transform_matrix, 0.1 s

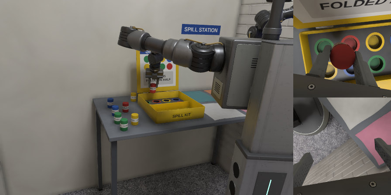R 410 -110 1101, 0 0 -100, 100 -8 0, 110. L 541 441 943, 34 2 -94, 6 -100 0, 39. Base. Camera -846 469 1340, 94 1 -33, 2 -100 4
right matrix: 0.084 0.996 -0.003 0.410 0.996 -0.084 -0.005 -0.110 -0.005 -0.003 -1.000 1.101; gripper: 0.110
left matrix: 0.940 0.056 0.336 0.541 0.052 -0.998 0.021 0.441 0.337 -0.002 -0.941 0.943; gripper: 0.039
base: 0.000 0.000 0.000

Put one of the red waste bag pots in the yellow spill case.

right matrix: 0.086 0.996 -0.003 0.409 0.996 -0.086 -0.006 -0.109 -0.006 -0.002 -1.000 1.102
left matrix: 0.941 0.038 0.337 0.554 0.035 -0.999 0.016 0.417 0.338 -0.003 -0.941 0.932; gripper: 0.036
